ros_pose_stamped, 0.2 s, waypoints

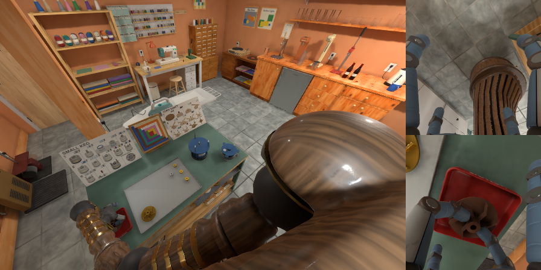R 547 277 850, -1 -1 -100, 31 95 -1, 25, tips 0 -22 164, 128 0 172, -2 23 164, -116 0 177. L 49 564 866, 0 0 -100, 97 23 0, 195, tips 0 110 179, 110 0 179, 0 -110 179, -110 0 179. Base. Head -36 46. Camera 97 -42 1792, 56 -41 -72, -59 -81 0
right_pose: {position: {x: 0.5474, y: 0.2771, z: 0.8502}, orientation: {x: -0.155, y: -0.988, z: 0.005, w: 0.002}}
right_gripper: {position: 0.0248}
right_thumb: {thumb_x: 0.0000, thumb_y: -0.0216, thumb_z: 0.1645}
right_index: {index_x: 0.1277, index_y: -0.0004, index_z: 0.1720}
right_middle: {middle_x: -0.0016, middle_y: 0.0228, middle_z: 0.1645}
right_ring: {ring_x: -0.1161, ring_y: 0.0000, ring_z: 0.1771}
left_pose: {position: {x: 0.0494, y: 0.5637, z: 0.8662}, orientation: {x: 0.622, y: 0.783, z: 0.002, w: 0.000}}
left_gripper: {position: 0.1954}
left_thumb: {thumb_x: 0.0000, thumb_y: 0.1097, thumb_z: 0.1788}
left_index: {index_x: 0.1098, index_y: 0.0000, index_z: 0.1788}
left_middle: {middle_x: 0.0000, middle_y: -0.1097, middle_z: 0.1789}
left_ring: {ring_x: -0.1098, ring_y: 0.0000, ring_z: 0.1788}
base: {forward: 0.0000, left: 0.0000, turn_left: 0.000}
head: {pan: -0.629, tilt: 0.800}

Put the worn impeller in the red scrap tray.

right_pose: {position: {x: 0.5474, y: 0.2765, z: 0.8240}, orientation: {x: -0.154, y: -0.988, z: 0.003, w: 0.002}}
right_gripper: {position: 0.0101}
right_thumb: {thumb_x: -0.0010, thumb_y: -0.0006, thumb_z: 0.1465}
right_index: {index_x: 0.1304, index_y: -0.0004, index_z: 0.1703}
right_middle: {middle_x: 0.0053, middle_y: -0.0082, middle_z: 0.1365}
right_ring: {ring_x: -0.1157, ring_y: 0.0000, ring_z: 0.1772}
left_pose: {position: {x: 0.0497, y: 0.5636, z: 0.8662}, orientation: {x: 0.622, y: 0.783, z: 0.002, w: 0.000}}
